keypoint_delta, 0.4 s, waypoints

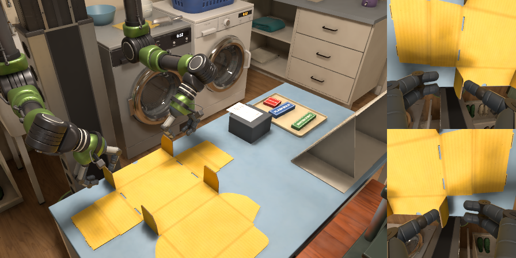R -265 656 665, 13 99 10, -74 16 -65, 40, tips 0 -29 129, 12 28 131, -12 27 131. L -53 656 851, -12 99 -11, -74 -16 -66, 41, tips 0 29 129, 12 -29 131, -12 -28 131. Base. Camera 737, 0 59 80, 100 1 0

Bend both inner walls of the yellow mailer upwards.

R476536397499501501492500495t500500500i500500500m500501500 L604536511507502507501498501t500500500i500501500m500500500 B500500500
